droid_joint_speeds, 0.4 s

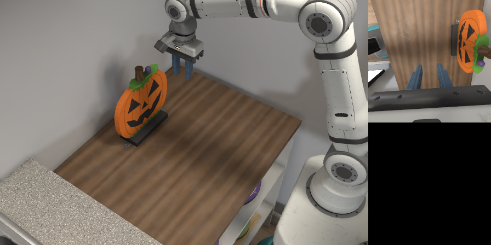R joints 4 18 94 0 69 93, 573 -38 342, -1 0 -100, 99 -12 -1, 30. Torso joints 506. Base. Camera 106 820 1168, 32 -60 -73, -88 -48 0

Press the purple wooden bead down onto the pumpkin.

done
